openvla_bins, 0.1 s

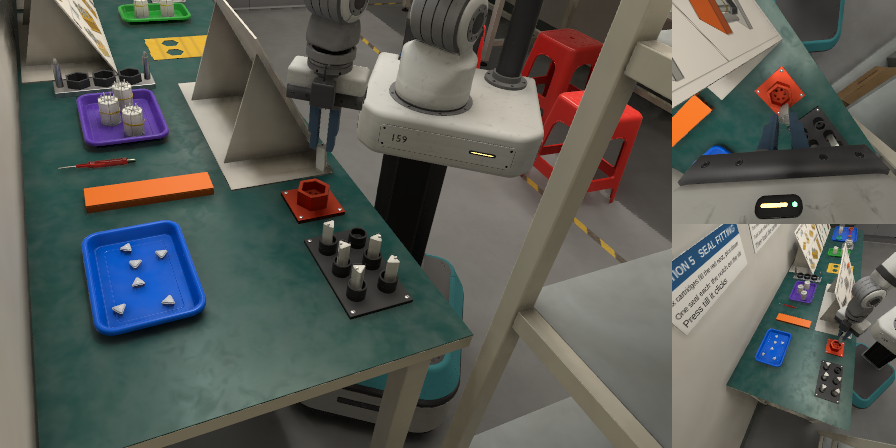R -21 -128 874, -10 78 62, 98 19 -9, 15. Camera 579, 10 -78 -62

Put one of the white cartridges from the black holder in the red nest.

124 124 132 129 124 126 25
